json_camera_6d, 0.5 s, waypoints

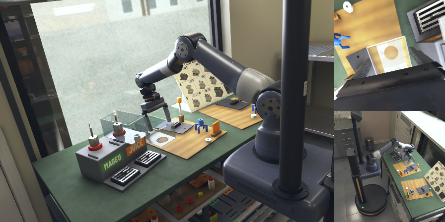R -32 62 1281, 32 93 16, -71 35 -62, 110. Base. Camera 620, -13 -92 -37
{"arm": {"position": [-0.032, 0.062, 1.281], "rotation": [0.632, -0.089, -0.770, -0.705, 0.346, -0.619], "gripper": 0.110}, "base": [0.000, 0.000, 0.000]}

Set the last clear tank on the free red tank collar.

{"arm": {"position": [-0.031, 0.080, 1.289], "rotation": [0.633, -0.082, -0.770, -0.706, 0.346, -0.618], "gripper": 0.110}, "base": [0.000, 0.000, 0.000]}
